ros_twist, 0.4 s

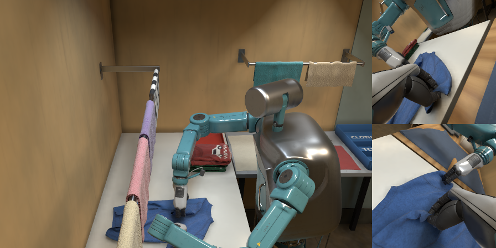R 475 59 34, -5 -27 -96, 17 94 -28, 0, tips 14 41 123, 20 55 124, 4 54 124. L 486 229 14, -1 -4 -100, 37 93 -4, 0, tips 15 -40 123, 21 -55 124, 4 -54 124. Base. Camera 453 1142 986, 1 -89 -45, -100 -1 0

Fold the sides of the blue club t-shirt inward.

right_twist: {linear: {x: 0.004, y: 0.018, z: 0.000}, angular: {x: 0.04, y: -0.02, z: -0.02}}
right_gripper: {position: 0.000}
right_thumb: {thumb_x: 0.000, thumb_y: 0.000, thumb_z: 0.000}
right_index: {index_x: 0.000, index_y: 0.000, index_z: 0.000}
right_middle: {middle_x: 0.000, middle_y: 0.000, middle_z: 0.000}
left_twist: {linear: {x: 0.000, y: 0.000, z: 0.000}, angular: {x: 0.00, y: 0.00, z: 0.00}}
left_gripper: {position: 0.000}
left_thumb: {thumb_x: 0.000, thumb_y: 0.000, thumb_z: 0.000}
left_index: {index_x: 0.000, index_y: 0.000, index_z: 0.000}
left_middle: {middle_x: 0.000, middle_y: 0.000, middle_z: 0.000}
cmd_vel: {linear: {x: 0.000, y: 0.000}, angular: {z: 0.000}}
